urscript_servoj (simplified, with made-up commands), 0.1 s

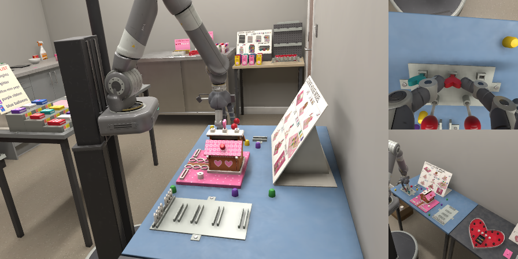R joints 14 21 27 133 -25 33 -59, 442 82 50, 1 3 -100, 23 97 3, 24, tips 0 -26 176, 30 119 162, 0 22 177, -30 115 165. Torso joints 756. Base. Camera 410 -1261 546, -6 94 -34, 100 4 -9
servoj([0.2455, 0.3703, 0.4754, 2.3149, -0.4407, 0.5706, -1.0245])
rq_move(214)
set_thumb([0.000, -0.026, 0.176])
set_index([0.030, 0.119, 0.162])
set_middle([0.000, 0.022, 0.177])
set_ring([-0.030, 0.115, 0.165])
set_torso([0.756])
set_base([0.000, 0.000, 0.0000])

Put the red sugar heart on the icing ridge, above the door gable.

servoj([0.2910, 0.3207, 0.5103, 2.3123, -0.4076, 0.6254, -1.0920])
rq_move(239)
set_thumb([0.000, -0.015, 0.172])
set_index([0.030, 0.111, 0.168])
set_middle([0.000, 0.005, 0.172])
set_ring([-0.030, 0.110, 0.169])
set_base([0.000, 0.000, -0.0001])
